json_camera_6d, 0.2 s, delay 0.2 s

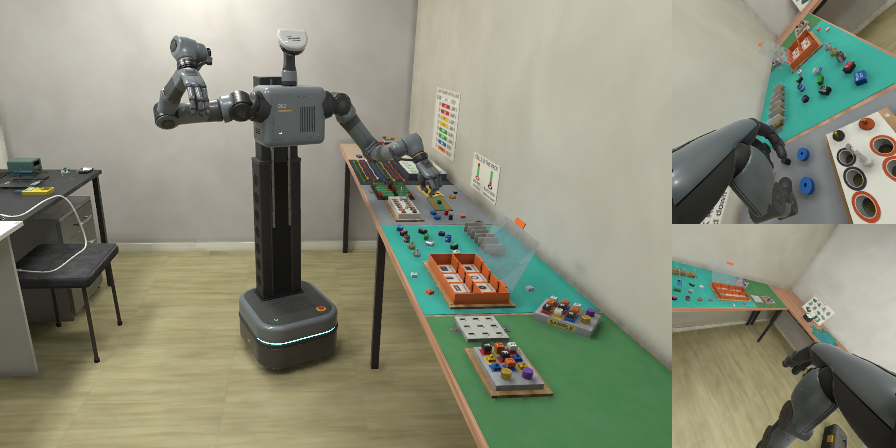R -459 -385 1666, -2 94 34, 47 31 -83, 96, tips 17 -13 122, 29 106 123, 6 107 125, -18 107 121. L 380 -122 2006, 18 91 38, -46 -26 85, 14, tips 17 -25 107, 26 -67 109, 6 -44 75, -13 -41 67. Base. Camera 644, 2 -94 -34
{"right": {"position": [-0.459, -0.385, 1.666], "rotation": [0.880, -0.142, 0.453, 0.474, 0.307, -0.825], "gripper": 0.096, "thumb": [0.017, -0.013, 0.122], "index": [0.029, 0.106, 0.123], "middle": [0.006, 0.107, 0.125], "ring": [-0.018, 0.107, 0.121]}, "left": {"position": [0.380, -0.122, 2.006], "rotation": [-0.872, 0.325, -0.367, -0.456, -0.263, 0.850], "gripper": 0.014, "thumb": [0.017, -0.025, 0.107], "index": [0.026, -0.067, 0.109], "middle": [0.006, -0.044, 0.075], "ring": [-0.013, -0.041, 0.067]}, "base": [0.000, 0.000, 0.000]}

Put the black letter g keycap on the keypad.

{"right": {"position": [-0.459, -0.385, 1.666], "rotation": [0.880, -0.141, 0.453, 0.474, 0.307, -0.825], "gripper": 0.096, "thumb": [0.017, -0.013, 0.122], "index": [0.029, 0.106, 0.124], "middle": [0.006, 0.107, 0.125], "ring": [-0.018, 0.107, 0.121]}, "left": {"position": [0.432, -0.137, 2.091], "rotation": [-0.901, 0.351, -0.253, -0.356, -0.268, 0.895], "gripper": 0.014, "thumb": [0.017, -0.025, 0.107], "index": [0.026, -0.068, 0.109], "middle": [0.006, -0.044, 0.074], "ring": [-0.013, -0.041, 0.067]}, "base": [0.000, 0.000, -0.001]}
